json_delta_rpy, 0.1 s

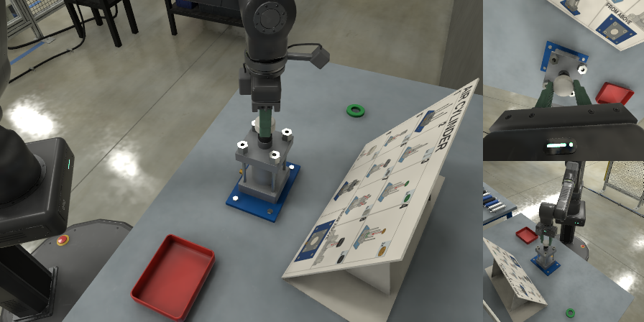R 639 -141 203, 0 0 -100, -25 -97 0, 39. Base. Camera 501 -616 660, 12 64 -76, 97 -23 -4

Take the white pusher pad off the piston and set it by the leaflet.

{"arm": {"position": {"x": 0.1, "y": -0.1, "z": 4.9}, "grip": 0.25}}
